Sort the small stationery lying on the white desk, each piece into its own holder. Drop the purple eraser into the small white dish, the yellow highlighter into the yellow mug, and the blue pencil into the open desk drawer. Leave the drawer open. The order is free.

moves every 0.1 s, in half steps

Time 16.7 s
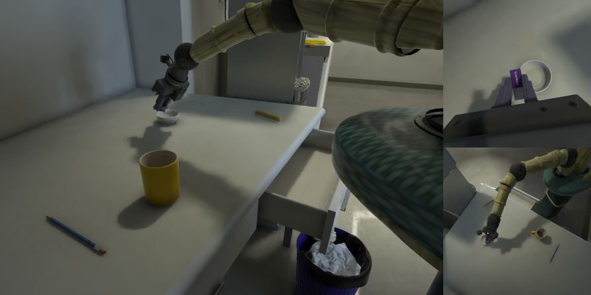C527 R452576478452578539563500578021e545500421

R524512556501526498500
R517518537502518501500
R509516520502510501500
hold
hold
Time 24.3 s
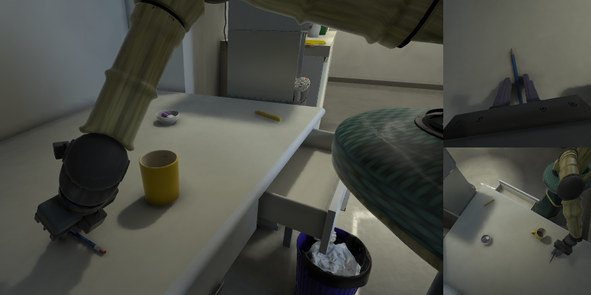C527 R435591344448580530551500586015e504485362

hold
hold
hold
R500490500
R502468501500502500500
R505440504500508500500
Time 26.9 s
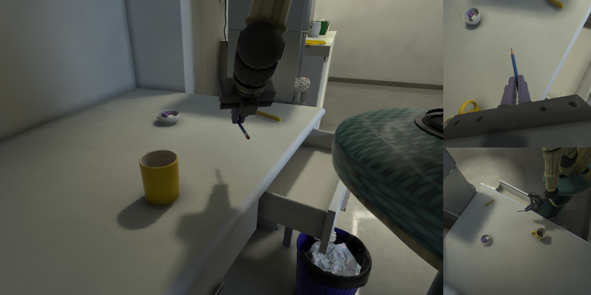C527 R518560406490580559598500518006e550440388

R594500569500522500500
R593500566500522500500
R595500564500524500500
R595498564501524498500
R595498564501522498500
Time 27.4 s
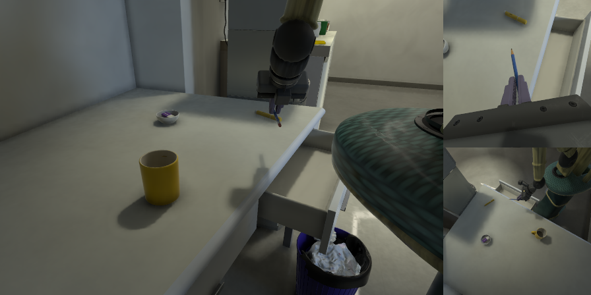C527 R543560424502580560600500496006e565438396

R594500561500522500500
R596500560500522500500
R597504561500522500500
R597512558500522500500
R595524554500524500500
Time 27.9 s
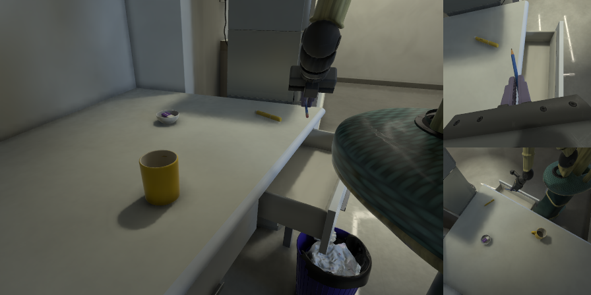C527 R569561441514580558597500476006e581438402

R587544548501524498500e563546556
R578564540501524498500e579572574
R566582530500524500500e588596582
R549590519500522500500e585612579
R531592507500518500500e567616567
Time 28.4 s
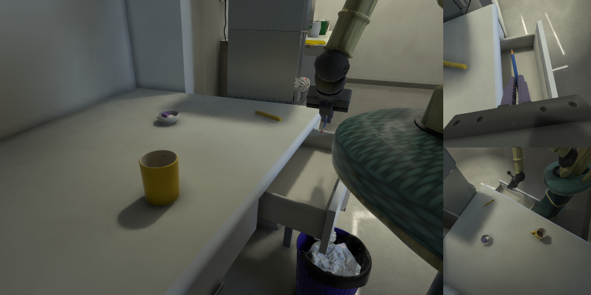C527 R588579450527581553589499455006e601459420

R518582500502514501500e555610550
R509564495502508501500e547590534
R504542495e536564519
Re519532508
R498504499
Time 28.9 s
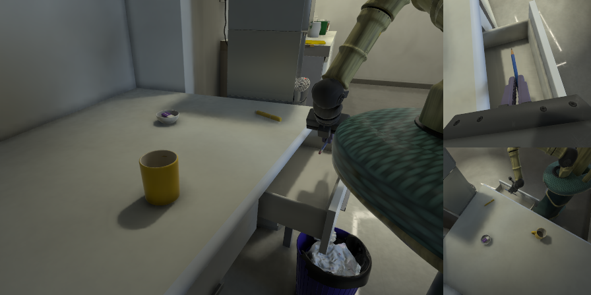C527 R591594450530580551586500449006e612479428

hold
hold
R499514502
R496532502e510542510
R496552502e521572515
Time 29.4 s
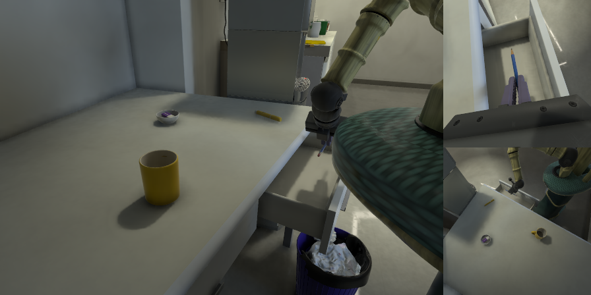C527 R590597450530580551586500449006e613483430

R499564502e530588514
R500570500e528594510
R501570498e518584507
R500562500e516574503
R500550500e523570498
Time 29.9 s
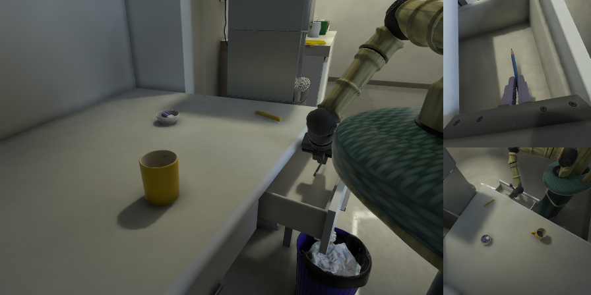C527 R590615451530580551586500449006e619506432

R501536498
R498524499500500500500
R500512500
hold
hold
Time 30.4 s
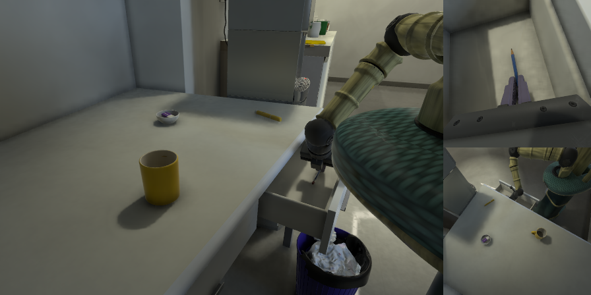C527 R590621451530580551586500449006e621513432

hold
R498500499500500500538
hold
hold
hold
